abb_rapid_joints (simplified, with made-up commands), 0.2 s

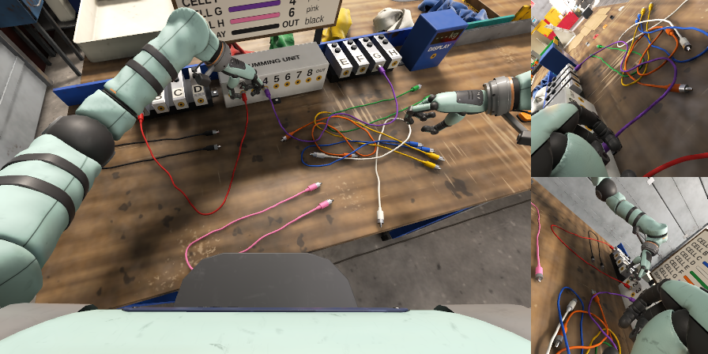R joints 17 65 1 101 139 -90 -31, 430 -322 143, 9 28 -95, 28 91 30, 13, tips 14 21 90, 14 58 92, 5 36 62. L joints 64 27 -38 67 102 -85 -13, 580 52 84, -2 0 -100, -28 96 0, 13, tips 14 -21 90, 14 -57 91, 5 -36 62. Torso joints 271. Base. Head 0 57. Camera 111 -1 528, 46 0 -89, 0 -100 0
T_ROB_R: MoveAbsJ [17.0,64.7,0.8,100.6,139.3,-89.8,-31.4], v10, fine, tool0;
T_ROB_R: g_MoveTo 13.0;
T_ROB_R: Set_thumb [14.0,21.5,90.3];
T_ROB_R: Set_index [14.1,57.9,91.7];
T_ROB_R: Set_middle [5.3,36.3,62.3];
T_ROB_L: MoveAbsJ [63.9,27.4,-38.5,66.7,102.2,-85.0,-13.1], v10, fine, tool0;
T_ROB_L: g_MoveTo 13.0;
T_ROB_L: Set_thumb [14.3,-21.2,90.2];
T_ROB_L: Set_index [14.4,-57.4,91.4];
T_ROB_L: Set_middle [5.4,-36.2,61.9];
Set_torso [270.8];
Set_base [0.0,0.0,0.0];
Set_head [0.1,57.3];

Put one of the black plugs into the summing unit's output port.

T_ROB_R: MoveAbsJ [17.1,64.7,0.7,100.4,139.3,-89.9,-31.5], v10, fine, tool0;
T_ROB_R: g_MoveTo 13.1;
T_ROB_R: Set_thumb [13.9,21.3,90.3];
T_ROB_R: Set_index [14.0,57.5,91.6];
T_ROB_R: Set_middle [5.3,36.3,62.4];
T_ROB_L: MoveAbsJ [62.3,29.3,-39.0,73.6,101.1,-84.7,-8.9], v150, fine, tool0;
T_ROB_L: Set_thumb [14.2,-20.8,90.2];
T_ROB_L: Set_index [14.4,-57.6,91.3];
T_ROB_L: Set_middle [5.4,-36.2,62.0];
Set_base [0.1,0.0,0.0];
